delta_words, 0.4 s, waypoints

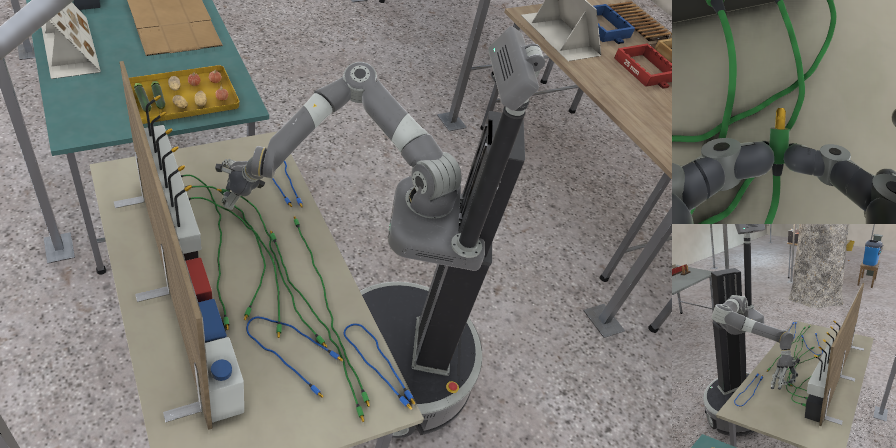R -218 1588 1592, -46 82 35, 14 -32 94, 7, tips 0 -20 158, 30 95 176, 0 10 161, -30 95 176. Base. Camera 2454, 7 73 68, 100 -9 0

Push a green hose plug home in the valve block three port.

R left 2 up 5 near 66 tipaway 6 ccw 27 tipleft 3 close 7t500520487i500500500m500470476r500499500 B500500500
